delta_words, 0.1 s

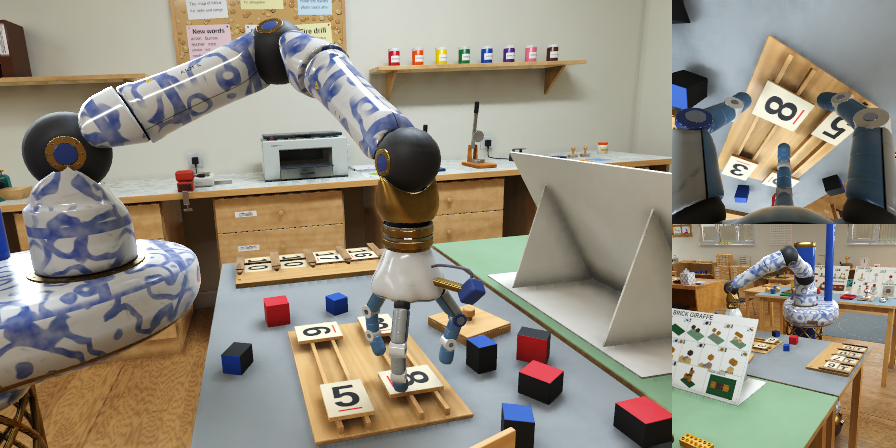R 78 308 548, -1 100 1, -98 0 -20, 83, tips 0 -50 147, 43 25 147, -43 25 147. Base. Camera 1118, -1 23 97, 100 4 0

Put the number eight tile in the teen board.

R down 15 open 1t500500500i500500500m500500500 B500500500
